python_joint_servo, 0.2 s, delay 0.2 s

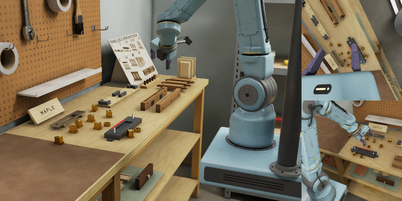R joints 16 5 7 132 -61 45 -46, 411 -149 260, 17 -50 -85, -86 34 -37, 72. Torso joints 539. Base. Camera -49 1262 551, 33 -90 -28, -94 -35 1
arm.servo_j([0.278, 0.082, 0.123, 2.300, -1.069, 0.787, -0.807])
arm.gripper.move(0.072)
torso.move(0.539)
base.move(0.000, 0.000, 0.000)

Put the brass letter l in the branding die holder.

arm.servo_j([0.279, 0.083, 0.122, 2.300, -1.069, 0.786, -0.807])
base.move(0.000, -0.017, 0.000)
